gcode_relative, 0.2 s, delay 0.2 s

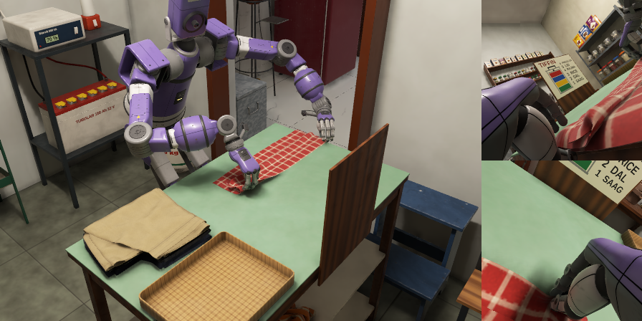R 580 -184 827, 0 0 -100, 99 -17 0, 0, tips 16 39 125, 22 51 126, 8 50 126, -13 47 121. L 591 275 802, 48 -57 -67, -43 51 -74, 33, tips 15 -23 124, 21 -72 125, 4 -70 125, -13 -70 122. Base. Camera 1422 -1183 1766, -56 63 -54, 76 65 -2

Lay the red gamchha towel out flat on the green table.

T1 G91 G1 X0.0 Y0.0 Z0.0 A0.0 B0.0 C0.0 S0.3
T2 G91 G1 X0.3 Y0.1 Z1.5 A0.0 B0.0 C0.0 S22.6
T2 M100 (thumb) 0.0 -1.7 0.0
T2 M100 (index) 0.0 3.0 -0.1
T2 M100 (middle) 0.0 2.7 0.0
T2 M100 (ring) 0.0 3.2 -0.5
